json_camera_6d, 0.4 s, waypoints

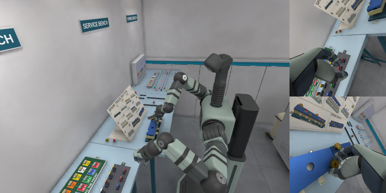R 90 199 1205, 6 87 48, -17 -47 87, 19, tips 11 22 105, 21 54 105, 5 53 106, -8 36 46. L -13 343 817, 6 88 48, 76 27 -59, 24, tips 13 -21 104, 19 -57 105, 5 -57 105, -8 -34 55. Base. Camera 842, -6 -88 -48
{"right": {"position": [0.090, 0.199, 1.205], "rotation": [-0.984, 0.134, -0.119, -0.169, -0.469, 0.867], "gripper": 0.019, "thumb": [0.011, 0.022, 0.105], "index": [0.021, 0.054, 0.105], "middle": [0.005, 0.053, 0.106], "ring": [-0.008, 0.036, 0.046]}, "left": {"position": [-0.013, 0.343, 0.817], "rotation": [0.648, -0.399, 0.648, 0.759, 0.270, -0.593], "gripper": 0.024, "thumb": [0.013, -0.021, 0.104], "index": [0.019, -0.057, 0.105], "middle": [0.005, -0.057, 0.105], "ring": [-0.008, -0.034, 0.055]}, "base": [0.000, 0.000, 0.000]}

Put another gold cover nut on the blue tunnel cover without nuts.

{"right": {"position": [0.089, 0.198, 1.204], "rotation": [-0.667, 0.395, -0.632, -0.743, -0.278, 0.609], "gripper": 0.024, "thumb": [0.012, 0.019, 0.105], "index": [0.021, 0.058, 0.105], "middle": [0.004, 0.057, 0.106], "ring": [-0.008, 0.036, 0.046]}, "left": {"position": [-0.012, 0.343, 0.816], "rotation": [0.648, -0.399, 0.648, 0.759, 0.270, -0.593], "gripper": 0.024, "thumb": [0.013, -0.021, 0.104], "index": [0.019, -0.057, 0.105], "middle": [0.005, -0.057, 0.104], "ring": [-0.008, -0.034, 0.055]}, "base": [0.000, 0.000, 0.000]}
